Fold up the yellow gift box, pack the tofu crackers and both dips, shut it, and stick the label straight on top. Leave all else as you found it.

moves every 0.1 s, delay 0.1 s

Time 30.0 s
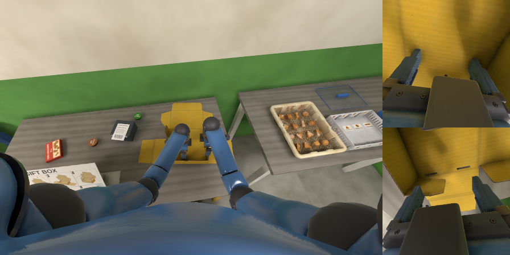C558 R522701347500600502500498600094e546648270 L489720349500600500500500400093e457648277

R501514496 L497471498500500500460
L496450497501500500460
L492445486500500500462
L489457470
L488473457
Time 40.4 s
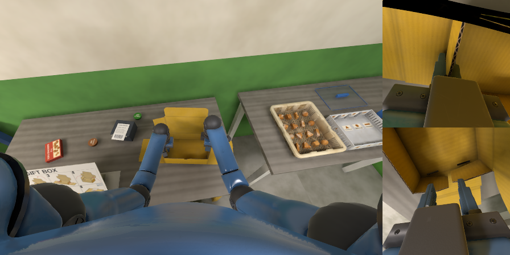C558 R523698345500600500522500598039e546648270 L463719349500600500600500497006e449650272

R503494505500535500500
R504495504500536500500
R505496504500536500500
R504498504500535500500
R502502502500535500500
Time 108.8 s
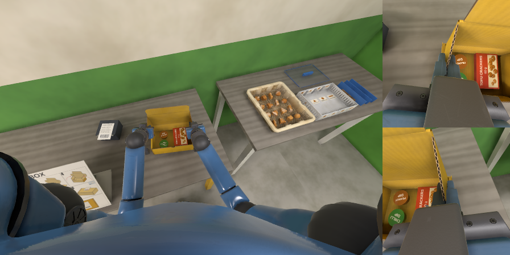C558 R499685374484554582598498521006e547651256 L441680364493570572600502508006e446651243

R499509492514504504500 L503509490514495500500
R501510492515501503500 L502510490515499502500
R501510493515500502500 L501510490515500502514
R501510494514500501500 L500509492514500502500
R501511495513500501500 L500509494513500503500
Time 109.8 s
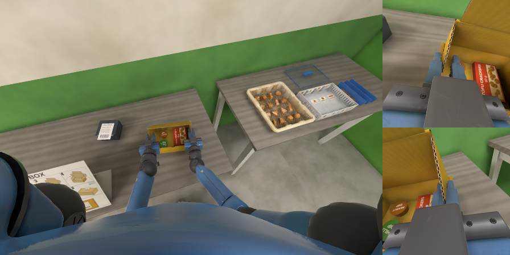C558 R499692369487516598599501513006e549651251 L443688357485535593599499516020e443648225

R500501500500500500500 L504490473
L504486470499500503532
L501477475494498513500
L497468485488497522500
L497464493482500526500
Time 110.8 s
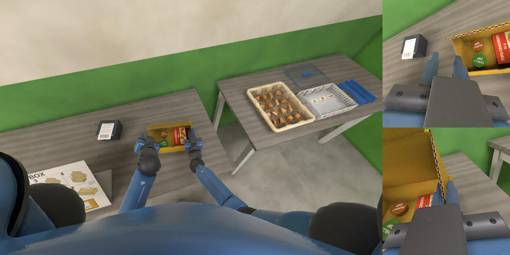C558 R499693369487515598599501513006e549651251 L445661341469558575583555493037e436647224

L519470515479525516500
L523476521481527514500
L525485528483529513500
L525496533485530512500
L522509533488530511500
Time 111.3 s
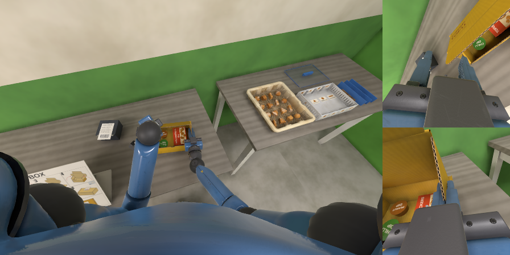C558 R499693369487515598599501513006e549651251 L456647350481577561547562438052e447652255

L517516529491527510500
L509511516495516505500
hold
hold
hold
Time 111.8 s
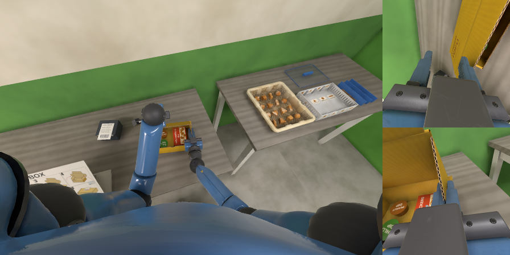C558 R499693369487515598599501513006e549651251 L464651361492583555512555418052e451650268

hold
L500501500
L500506496499500500500
L501510492498501500500
L501511491497501500500
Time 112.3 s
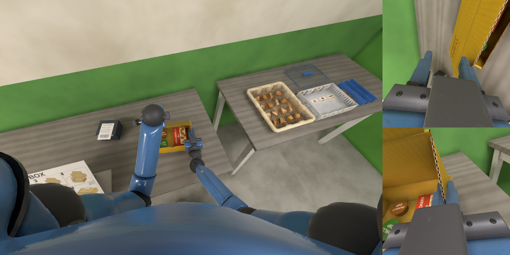C558 R499693369487515598599501513006e549651251 L464652361492583554512555417052e451650267

L501511491496501500500
L501517492493500499500
L501524494492500498500
L500527501492500499500
L499528506492500499500
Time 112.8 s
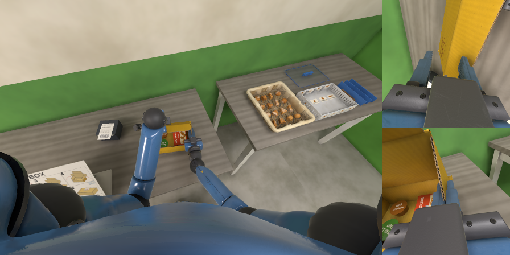C558 R499693369486515598599501514006e548651252 L464660356494588546512547412052e450651264

L499528505493500499500
L500527501494500499500
L500523502494500499500
L499520505494500499500
L498518508493500499500
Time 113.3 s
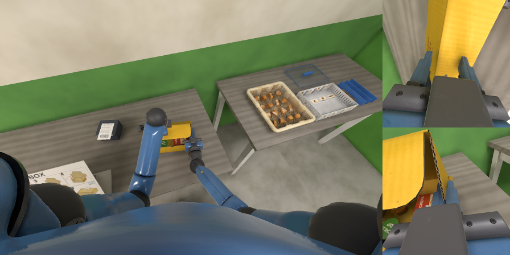C558 R499693369487515598599501513006e549651251 L464673357495594534513534407052e450650266

L498517510493500499500
L498516511494500499500
R500499500500500500512 L498514510496500500490
R500499499500501500500 L498510507
R500499498 L499506505501500500500
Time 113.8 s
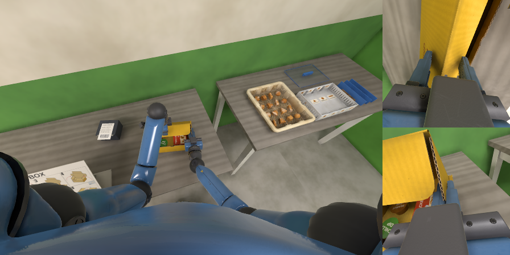C558 R499693369487516598599501513006e548651252 L464680362497597523513523404052e451649275

R500499497 L499504504503499500500
R500499496 L499503503504499500500
R501498490 L499504503504500501500
R502497482 L499504502503500501497
R503496474 L499503501502500500496
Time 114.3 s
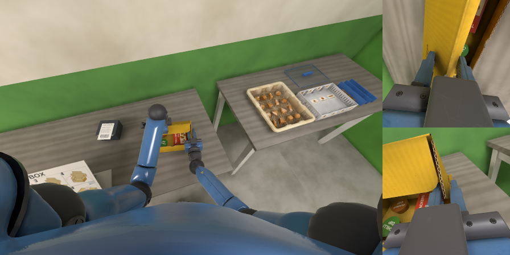C558 R499692367488516598599501512018e550652250 L463681364496596528512528405043e451649273

R504496471 L500504499502499500500
R503498482 L500504499502499500500
R501499495
hold
L500501501500500500503
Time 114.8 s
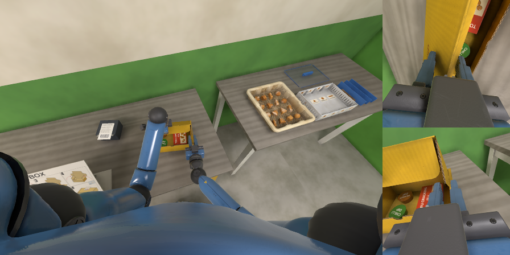C558 R501691356488516598599501512018e556652242 L463682364496595532513532406040e450650271

hold
hold
hold
hold
R501499493 L501507497507499501497
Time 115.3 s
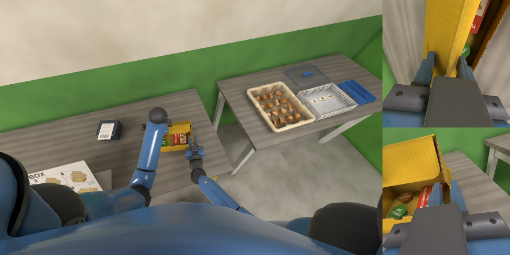C558 R501691356488516598599501512018e556652242 L463682364496595532512532406043e450650270

R505498488500499500500 L501513493514499502508
R519496493500494500500 L502517490517500502500
R533495501500489501508 L502518489518500502500
R533497505497495505500 L501518490516500502500
R525500507493504509500 L501517492513500501500
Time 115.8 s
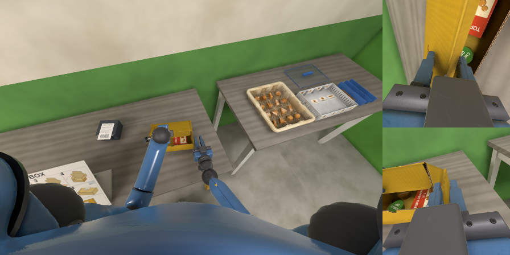C558 R511689354478516596598503522018e560651234 L464689360492582556511557418044e447652253

R516499510491507511500 L501515495509500500500
R512500511490508513500 L500512496503500500500
R510500513489509515500 L500509496492500499500
R510501515487509517500 L500507495481500497540
R508501517487509520500 L500504495476500496540
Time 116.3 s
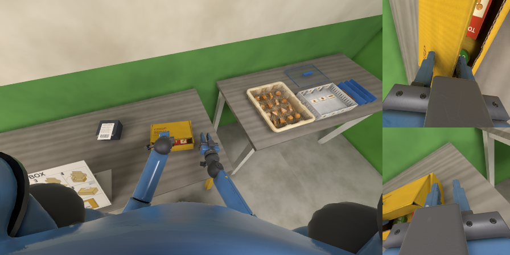C558 R519689360486529595595529505026e559651233 L465695357492581558511558420050e444652245

R507503519486508522500 L501502495475500497528
R506504522486507526500 L502502493476500497500
R505504524487507530500 L502502489477500497500
R504504525489506532500 L502507486481500497500
R503503526491505533500 L501510487486500498500
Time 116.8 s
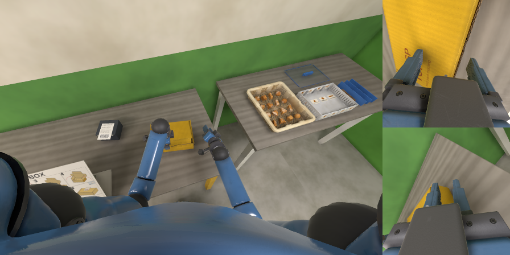C558 R523690371480544587570569481026e554652242 L465696352497598519513519403085e449651263

R501500525494505533500 L501511490491500499500
R499496524498505532500 L501510495495500499500
R497491521500505530500 L500509498
R495487518502505528500 L500508499
R495487513503504522500 L500506499499500500500
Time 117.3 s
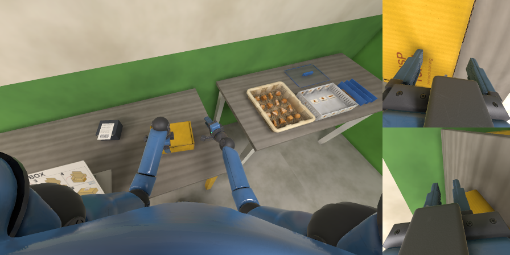C558 R522688384464533587517594472026e553651255 L466701349499600508513508401085e450650266

R498493506501502511500 L500504499
R499498501500501503500 L500499499
L500492499
L498479506
L494464519502500500500
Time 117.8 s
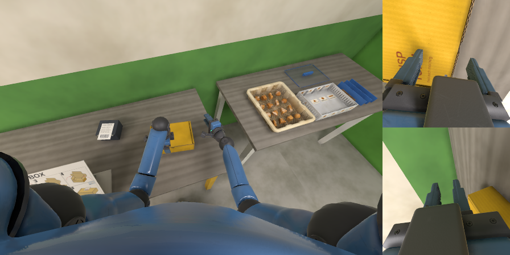C558 R521686387463525589502596473026e552651258 L465699349499600507513507401085e450650266

L491456531504500500500
L488457538505500500500
L487460542505499500500
L487462543505499500500
R500499500 L486462543505500500500
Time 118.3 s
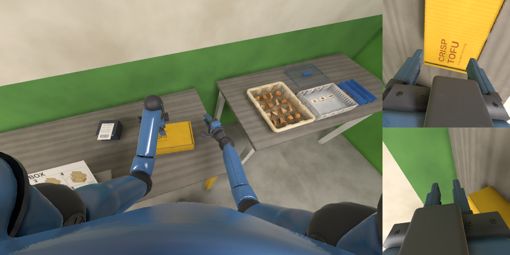C558 R521686387463525589502596473026e552651258 L460677367500599515514515402085e450646282

L486463543505500500500
L489470534504500500500
L495484517503500500500
hold
hold
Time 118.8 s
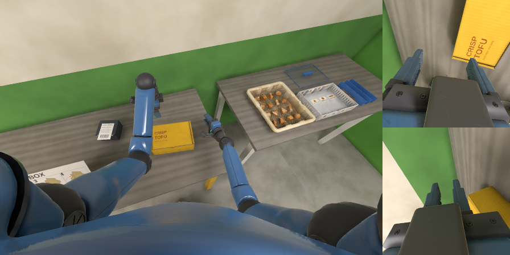C558 R521686387463526589502596473026e552651257 L455663384500598521514521403085e450638298

hold
hold
hold
L500500499
hold
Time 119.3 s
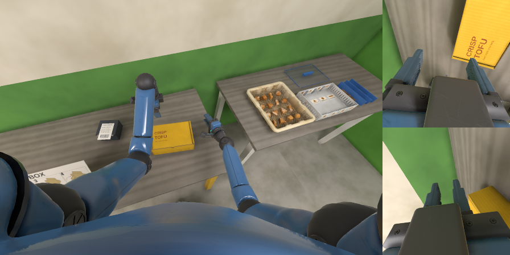C558 R521686387463525589502596473026e552651258 L455663384500598522514521403085e450638298

hold
hold
B499503502
B498509505
B497516509
B496523512
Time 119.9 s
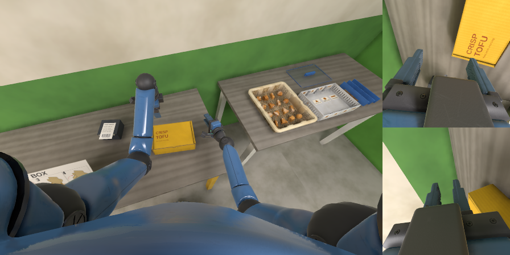C558 R521686387462525589502596473026e552651257 L454663384499598522514521403085e449638298

B494530516
B493536519
B491540522
B490544524
B490548526
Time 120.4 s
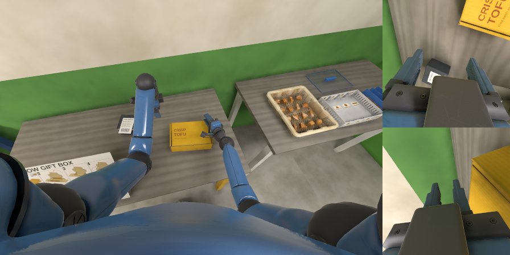C558 R521686387462526589502596473026e555651257 L455663383500598522514521403085e453638299

B489551528
B488553530
B488555531
B488555530
B488554530
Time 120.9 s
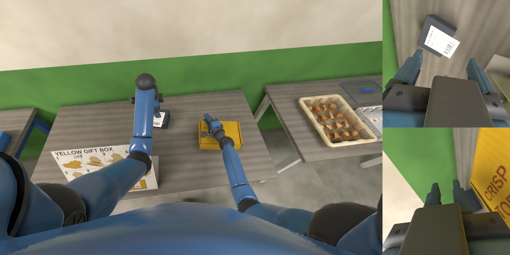C558 R521686387463525589502596473026e556651257 L455663383500598522514521403085e454638299

B488553529
B489551528
B490548526
B491544525
B492539522
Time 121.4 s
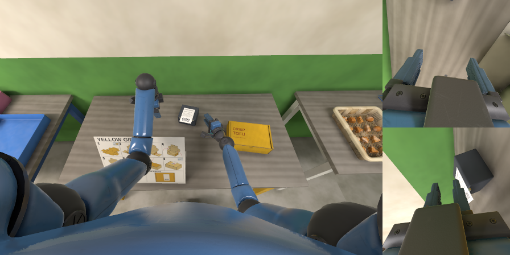C558 R522686387463525589502596474026e556651257 L455663384500598522514521403085e453638299

B493534519
B494528516
B496522512
B497516508
B498509505
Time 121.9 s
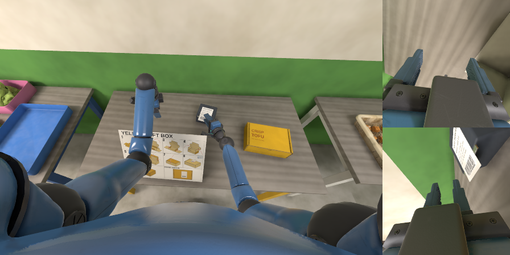C558 R522686387463525589503596474026e554651258 L455663384500598522514521403085e452638299

hold
hold
hold
hold
hold
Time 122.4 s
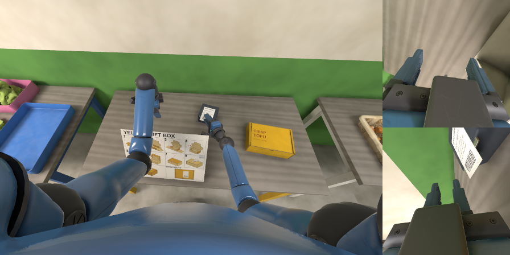C558 R521686387463525589502596473026e552651258 L454663384500598522514521403085e449638298

hold
R496515492497502507500
R495528486494504513500
R498521489495503509500
R500506496498501503500
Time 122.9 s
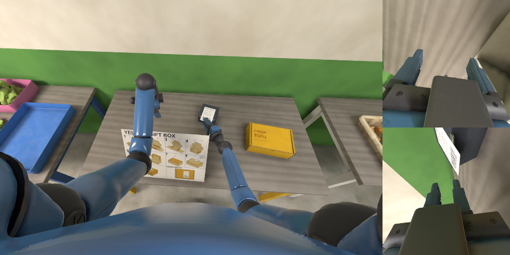C558 R520693383463526589490594468026e552651257 L455663384500598522514521403085e450638298

hold
hold
R498512498
R498523497
R502517506
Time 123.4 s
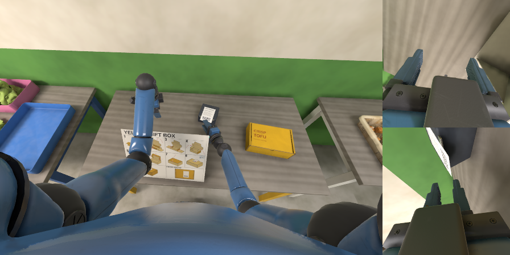C558 R520698382463527589489594468026e552651257 L455663384500598522514521403085e450638298

R505505516500500500492
R507500520
R506498518500500500474
R503497511
R502497503
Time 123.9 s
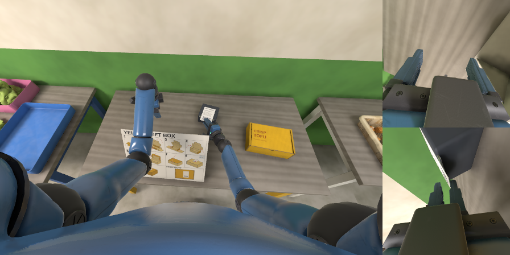C558 R522700390463526589489594468009e551649266 L455663383500598522514521403085e450638298

R501497499
hold
hold
hold
R500492498 L510505507498486497460
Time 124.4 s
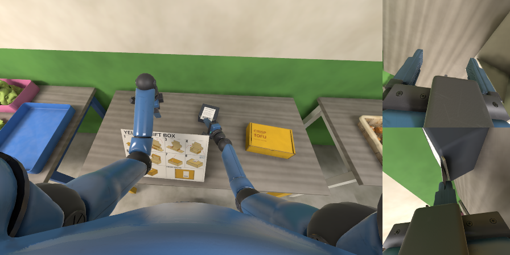C558 R522699391463526589489594468000e552649267 L455663383500598522514521403085e450638298

R500483498 L521510514497473495460
R499474497 L525511516497469494460
R499466496 L525512516496470494500
R498465493 L524512516496469494460
R497469493500499500500 L523511515497470494460
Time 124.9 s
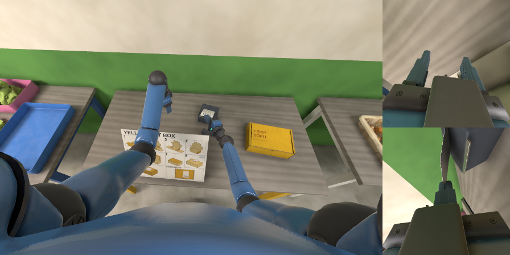C558 R522686389463526589489594468000e552650261 L466669391500599515560512421052e454633305

R496477498500491500500 L515507510498481496460
R495485503500482500500 L505502504499493498460
R495490503502476500500 L500500500500499500470
R495493498503474500500 L499500500501500500500
R496495486505473499500
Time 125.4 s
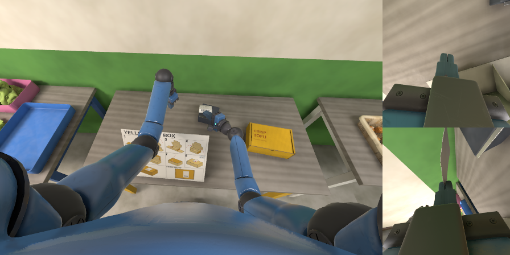C558 R520677388439525575499595467000e554650264 L471671395501599512577507437000e457629310

R497497475507474499500 L500499500500500500500
R499498480505483499500 L500499499
hold
hold
R499501500
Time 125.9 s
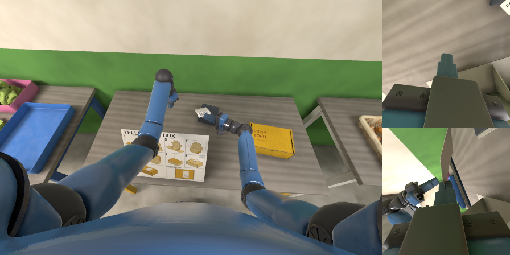C558 R519675381420521556509597476000e557648270 L471671395501599512578507437000e457629310

hold
hold
hold
R500500500 L501499500
hold
R500500500
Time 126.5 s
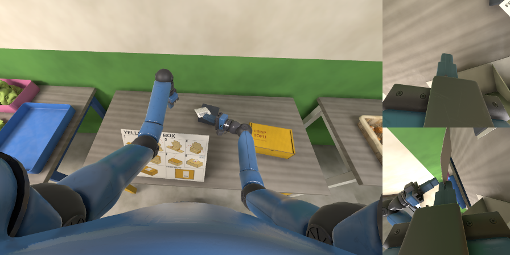C558 R519676381420522556509597476000e557648270 L471671395501599512577507437000e457629310

hold
hold
B501499498
B503497490
B506495478
B509492465
